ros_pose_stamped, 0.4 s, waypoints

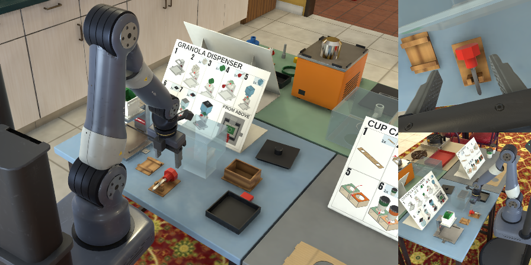R 374 1 99, 17 5 -98, -6 -100 -6, 68. Base. Camera -584 -626 991, 72 39 -57, 50 -86 4
pose: {position: {x: 0.3735, y: 0.0008, z: 0.0995}, orientation: {x: -0.995, y: 0.033, z: -0.085, w: 0.029}}
gripper: {position: 0.0676}
base: {forward: 0.0000, left: 0.0000, turn_left: 0.000}

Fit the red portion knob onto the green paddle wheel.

pose: {position: {x: 0.3753, y: -0.0056, z: 0.0984}, orientation: {x: -0.995, y: 0.045, z: -0.087, w: 0.023}}
base: {forward: 0.0001, left: 0.0002, turn_left: 0.000}
